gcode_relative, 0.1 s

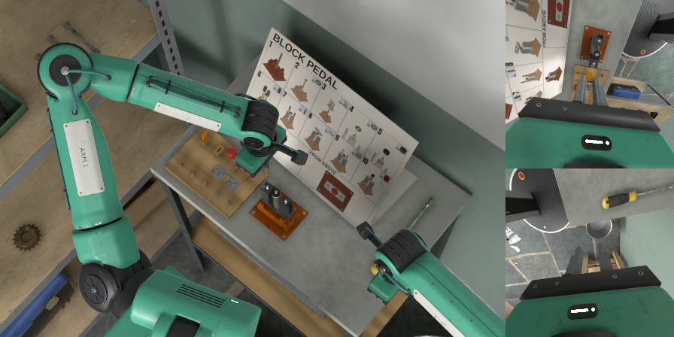R 425 -144 203, -1 1 -100, 100 0 -1, 29. L 463 224 202, 0 1 -100, -100 -3 0, 13. Base. Camera -24 -319 1857, 26 31 -91, 65 -75 -7

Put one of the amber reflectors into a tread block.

T2 G91 G1 X-1.7 Y-16.7 Z0.3 A0.0 B0.0 C0.3 S0.0
